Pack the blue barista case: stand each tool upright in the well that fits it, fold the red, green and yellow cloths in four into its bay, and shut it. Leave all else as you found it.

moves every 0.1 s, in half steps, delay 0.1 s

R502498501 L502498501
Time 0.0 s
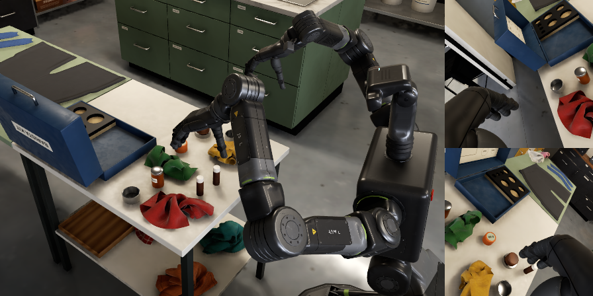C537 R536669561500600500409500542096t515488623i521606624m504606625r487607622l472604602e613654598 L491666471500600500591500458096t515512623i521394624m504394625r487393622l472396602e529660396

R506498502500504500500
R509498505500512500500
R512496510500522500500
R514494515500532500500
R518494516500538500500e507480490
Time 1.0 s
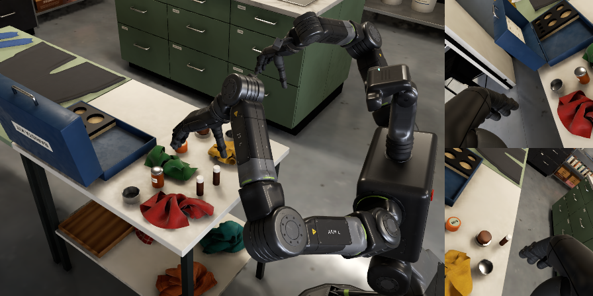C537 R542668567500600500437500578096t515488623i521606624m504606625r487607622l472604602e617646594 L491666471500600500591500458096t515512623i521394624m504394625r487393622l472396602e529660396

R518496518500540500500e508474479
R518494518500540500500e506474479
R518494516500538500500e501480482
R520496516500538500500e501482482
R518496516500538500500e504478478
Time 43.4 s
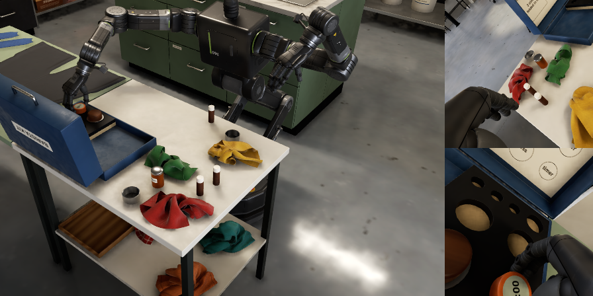C537 R360744634500600500435500424044t515515625i525575625m506574626r490543556l478542551e386691731 L554675572500600500587500549096t515512623i521394624m504394625r487393622l472396602e612682621

Rt500498500i500502500m500503500
Rt500495500i500506500m500507500r500499501l500499501
Rt500491500i500511500m500512500r500497503l500500503
Rt500490500i499512500m500513500r500498506l500499504
Rt500494500l501497504
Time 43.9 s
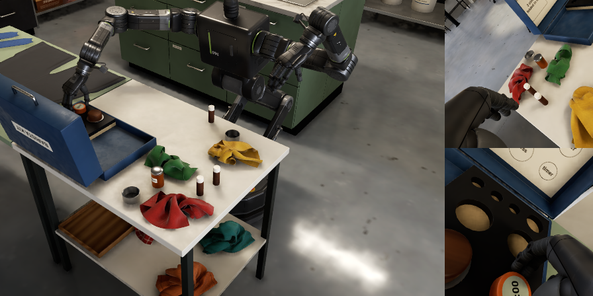C537 R360744634500600500435500424058t515509625i525582626m506582626r490541557l478541552e386691731 L554675572500600500587500549096t515512623i521394624m504394625r487393622l472396602e612682621

Rm500503499r500500503l501498504
Rr500500502l501499504
Rr500500502l501500502
Rt500501500r500500502l500500502
Rr500500502l500500501
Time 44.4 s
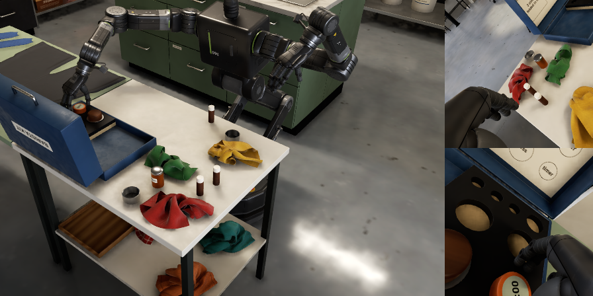C537 R360744634500600500435500424072t515503625i524590625m506590625r490540564l479539559e386691731 L554675572500600500587500549096t515512623i521394624m504394625r487393622l472396602e612682621

Rr500500502
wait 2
R499488502
R501474502
R501456502
R503446503
R521442498500496500500
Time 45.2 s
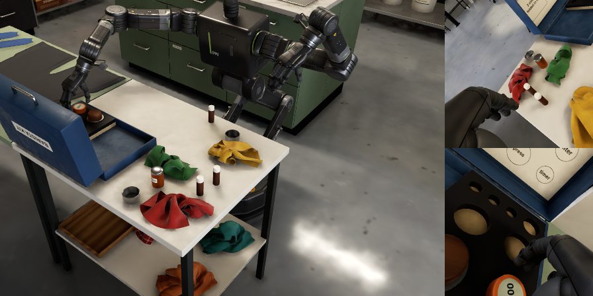C537 R361740634500600500435500424071t515503625i524590625m506590625r490540566l479539559e386689731 L554675572500600500587500549096t515512623i521394624m504394625r487393622l472396602e612682621

R543442494500490500500
R565450492500486500500e503476497
R576464495501488498500e503478497
R592482498501490498500e503482497
R601492498500492500500e503486497
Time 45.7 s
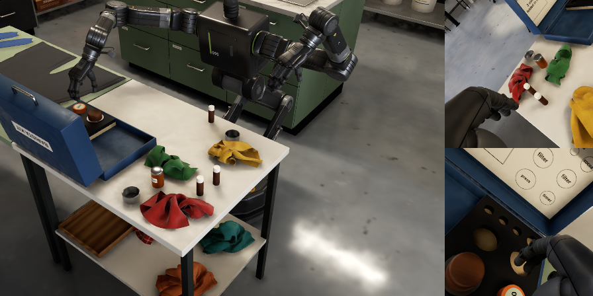C537 R372727632500600500441500419071t515503625i524590625m506590625r490540566l479539559e387684732 L554675572500600500587500549096t515512623i521394624m504394625r487393622l472396602e611682621

R607498498500490500500
R606498493500490500500
R606498487501488498500
R606498481501486498500e512488460
R604500478501484498500e515486454
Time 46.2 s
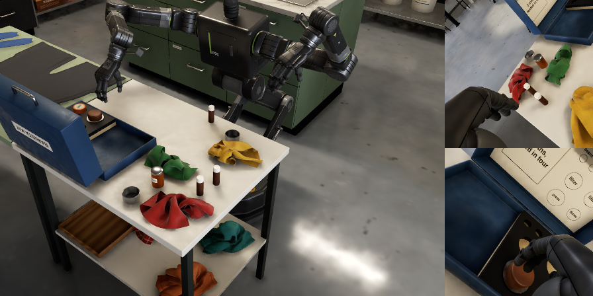C537 R399726630500600500448500414071t515503625i524590625m506590625r490540566l479539559e388681728 L554675572500600500587500549096t515512623i521394624m504394625r487393622l472396602e611682621

R604498478500482500500
R607496477498482499500
R605500476500484500500
R603498476500484500500e530486438
R605498476500484500500
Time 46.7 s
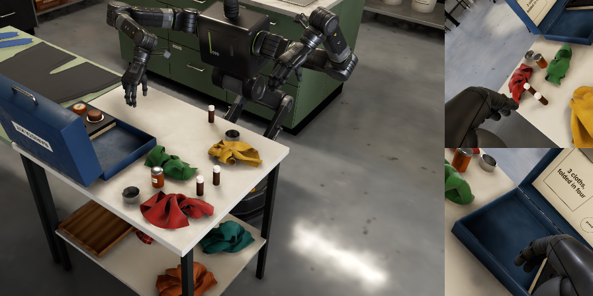C537 R426727624500600500461500408071t515503625i524590625m506590625r490540566l479539559e393679714 L554675572500600500587500549096t515512623i521394624m504394625r487393622l472396602e611682621

R604498478499484498500
R604496478499484498500
R602496478500484500500e545490438
R602498478500484500500e552490436
R604498478500484500500e555490439
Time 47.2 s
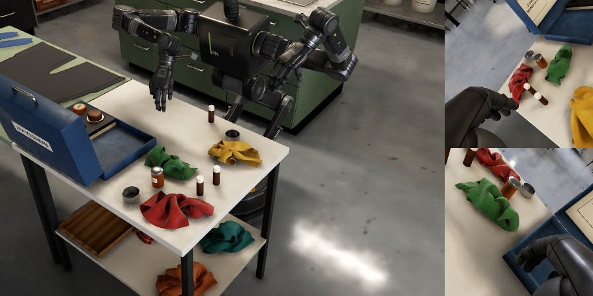C537 R453726618500600500475500403071t515503625i524590625m506590625r490540566l479539559e403676698 L554675572500600500587500549096t515512623i521394624m504394625r487393622l472396602e611682621

R604498478498482499500
R605496476498482499500
R602498478500484500500
R604498478500484500500
R604498478498484499500e575498451
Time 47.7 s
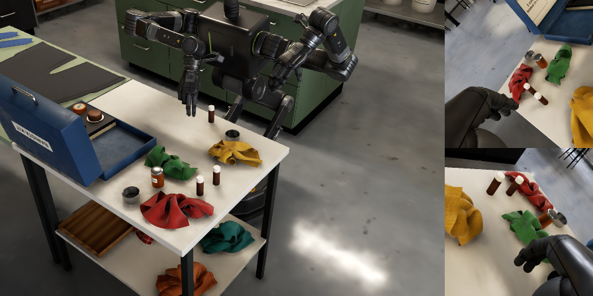C537 R480726611500600500490500401071t515503625i524590625m506590625r490540566l479539559e418675683 L554675572500600500587500549096t515512623i521394624m504394625r487393622l472396602e611682621

R604498478499484498500e578500454
R602500480498484499500e579504458
R589514482498488499500e573514463
R573526486e565514471
R552532492
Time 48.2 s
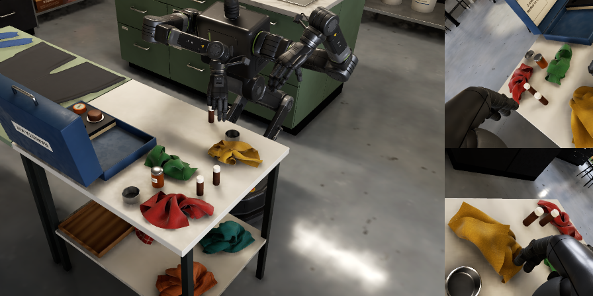C537 R506728605500600500503500400071t515503625i524590625m506590625r490540566l479539559e437676672 L555675572500600500587500549096t515512623i521394624m504394625r487393622l472396602e611682621

R535526495
R517516499
hold
hold
R499496504500498500500
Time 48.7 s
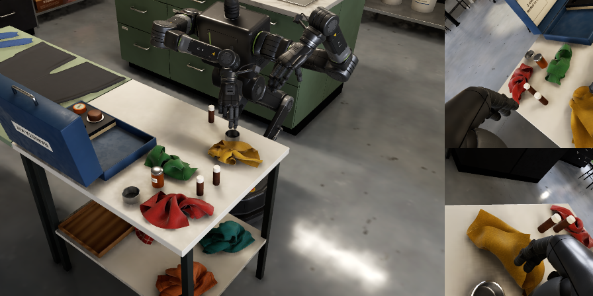C537 R515734603500600500504500400071t515503625i524590625m506590625r490540566l479539559e445679669 L554675572500600500587500549096t515512623i521394624m504394625r487393622l472396602e611682621

hold
hold
hold
R499510502
R499524502e502528494
R501540502e503550490
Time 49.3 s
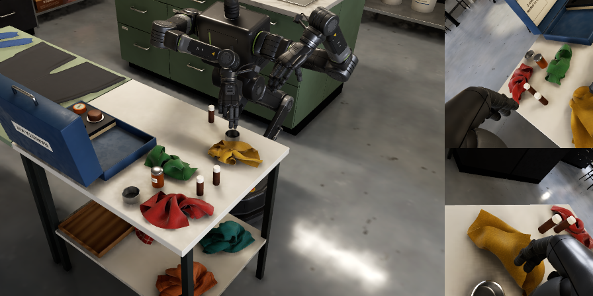C537 R515734603500600500504500400071t515503625i524590625m506590625r490540566l479539559e444679669 L554675572500600500587500549096t515512623i521394624m504394625r487393622l472396602e611682621

R501548502e503564490
R503554503e504568493
R501552502e504566495
R501544502e505554497
R501532502e507540498
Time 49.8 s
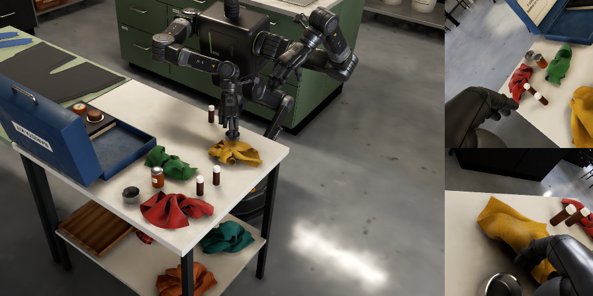C537 R515747603500600500505500400071t515503625i524590625m506590625r490540566l479539559e444694667 L554675572500600500587500549096t515512623i521394624m504394625r487393622l472396602e611682621

R501514502e506520500
hold
hold
hold
Rt500502500i500497500m500497500
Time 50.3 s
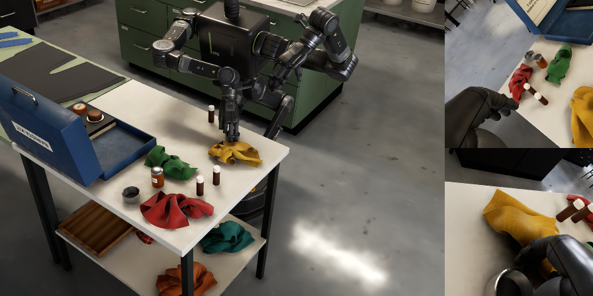C537 R515751603500600500504500400071t515503625i524590625m506590625r490540566l479539559e444700667 L554675572500600500587500549096t515512623i521394624m504394625r487393622l472396602e611682621

Rt500504500i500495500m500495500
Ri500495500m500495500
Rt500504500i500495500m500495500
Rt500504500i500495500m500495500
Rt500504500i500495500m500495500
Rt500504500i500495500m500495500
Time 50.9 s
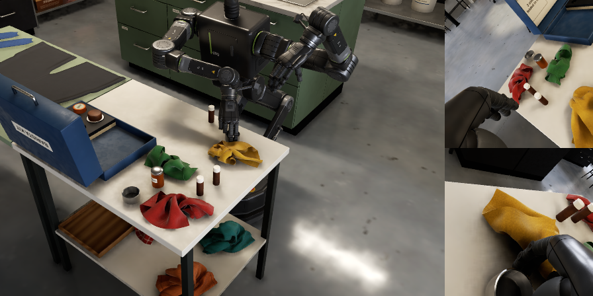C537 R515751603500600500504500400057t515509625i524581625m506582625r490540566l479539559e444699667 L554675572500600500587500549096t515512623i521394624m504394625r487393622l472396602e611682621

Rt500504500i500495500m500495500
Rt500499500i501500500m500495500
Rt500502500i500499500m500499500
Rt500507500i500497500m500499500r500500499l500500499
Rt500513499i499495499m500497499r500500497l501500497
Rt500513499i499495499m500496499
Rt501513498i499493499m500494498r500500497l501501497
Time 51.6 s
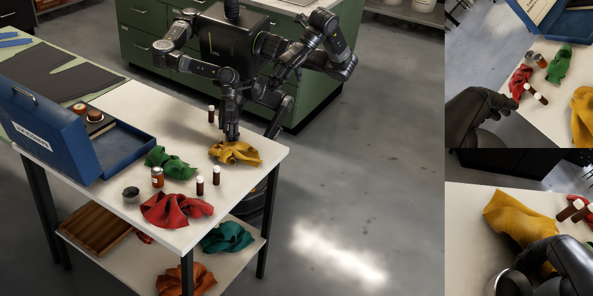C537 R515751603500600500504500400052t515511625i524578626m506578625r490540565l479539558e444699667 L554675572500600500587500549096t515512623i521394624m504394625r487393622l472396602e611682621

Rt501512499r500500497
Rr500500497l500500498
Rm500494499r500500497l500500498
hold
R499492502r500501497l500501498
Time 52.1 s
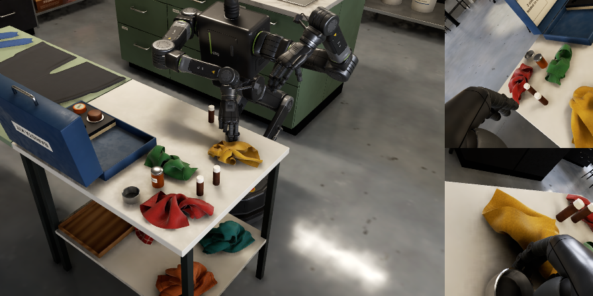C537 R515751603500600500504500400051t515512624i524578625m506577625r490540560l479540554e444699667 L554675572500600500587500549096t515512623i521394624m504394625r487393622l472396602e611682621

R499482502
R499468502
R499456504r500501499l500501499
R499448504500502500500
R495446503
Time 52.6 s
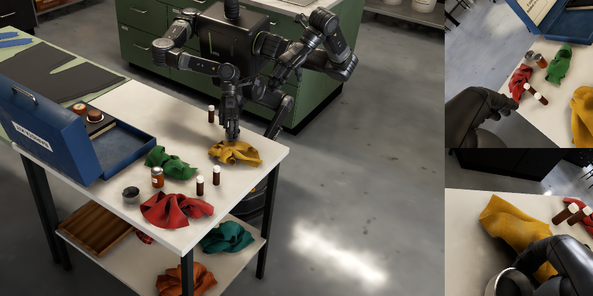C537 R515746603500600500504500400051t515512624i524578625m506577625r490541557l478541552e444697667 L554675572500600500587500549096t515512623i521394624m504394625r487393622l472396602e611682621

R484446504500506500500r499501499l500501499
R467446505500512500500e486450506
R450452506500518500500e473444513
R436464506500518500500e464458517
R424480509500518500500e455482520
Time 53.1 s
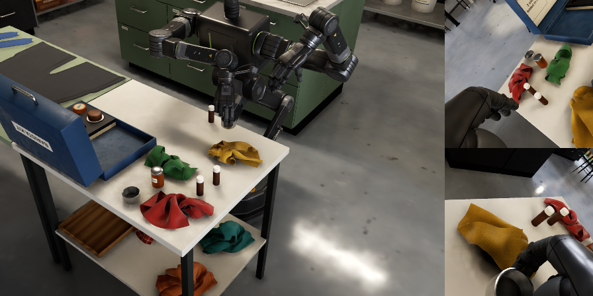C537 R509733604500600500496500400051t515512624i524578625m506577625r490542556l478542551e441687669 L554675572500600500587500549096t515512623i521394624m504394625r487393622l472396602e611682621

R412490510500516500500e445496524
R407496511500516500500e444496528
R407498511500516500500e444512528
R407496511500516500500
R409498511500516500500
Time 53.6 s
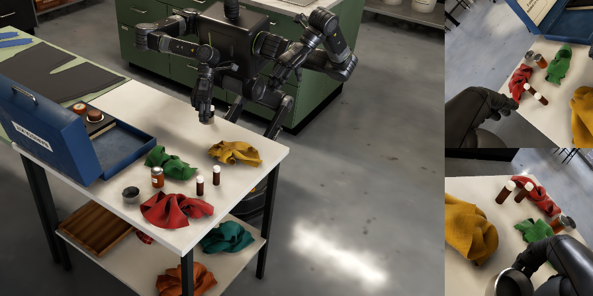C537 R487731605500600500481500402051t515512624i524578625m506577625r490542556l478542551e426685676 L554675572500600500587500549096t515512623i521394624m504394625r487393622l472396602e611682621

R408498509502518501500
R407498511502518501500
R407498511500516500500
R407498511500516500500
R408498509500516500500e462498537
